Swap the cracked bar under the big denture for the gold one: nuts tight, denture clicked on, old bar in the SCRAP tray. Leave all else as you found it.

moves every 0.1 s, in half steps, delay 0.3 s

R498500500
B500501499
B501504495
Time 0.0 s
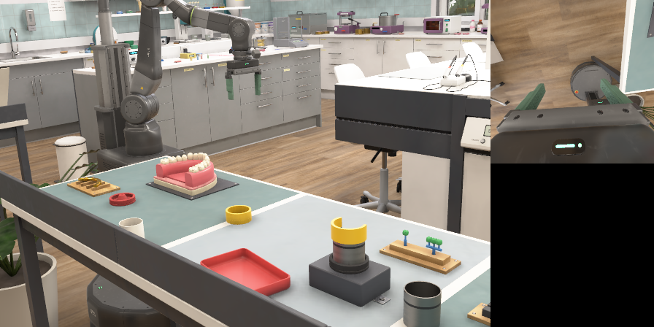C516 R494585746500600500421500439110e417491785

B502509490
B502513485
B503517481
B504521476
B505525471
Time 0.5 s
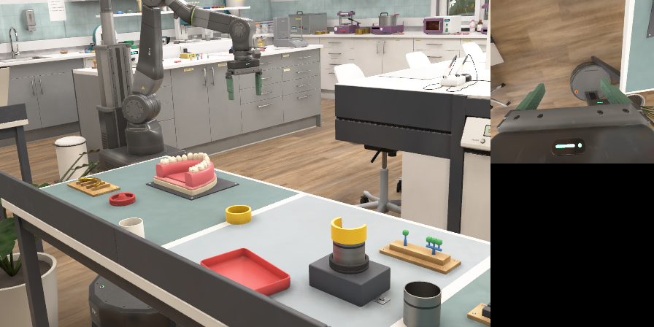C516 R495585745500600500419500441110e419491785

B505529467
B506533463
R500498502 B507536458
B508539454
B509543450
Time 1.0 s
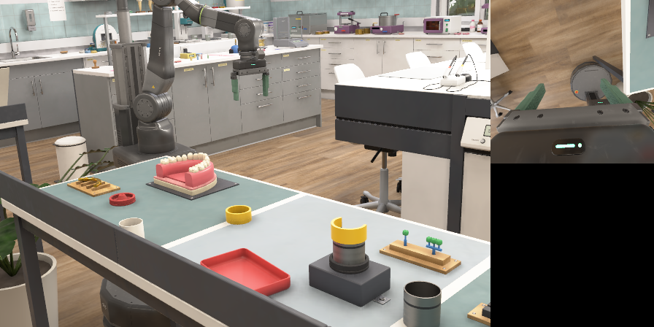C516 R500585739500600500413500450110e428491787

B510547446
B511550442
B512552439
B512555436
B513558433
